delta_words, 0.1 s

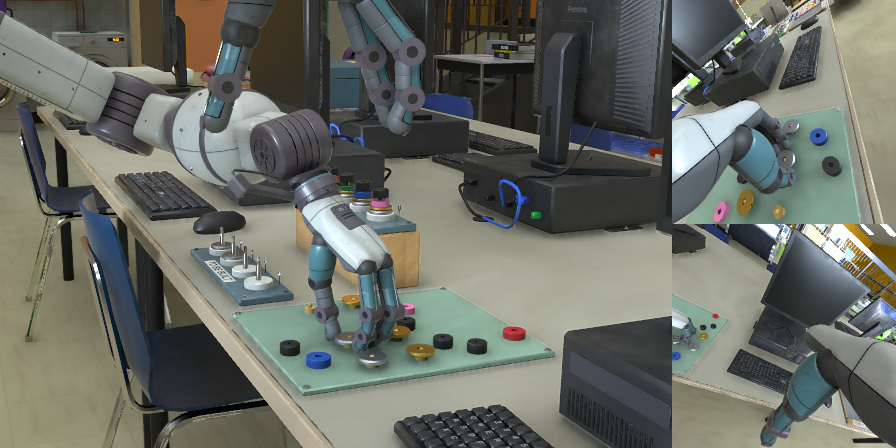R -23 86 750, 0 100 0, 98 0 20, 119, tips 21 -14 152, 30 130 154, 6 130 155. L 20 408 1131, 0 100 0, -78 0 62, 31, tips 22 -31 153, 33 -83 155, 9 -83 154. Base. Camera 428, 0 23 97, 100 -1 0

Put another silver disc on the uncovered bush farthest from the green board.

R right 1 L up 2 tipaway 0 close 15t501493499i500503499m499503499 B500500500
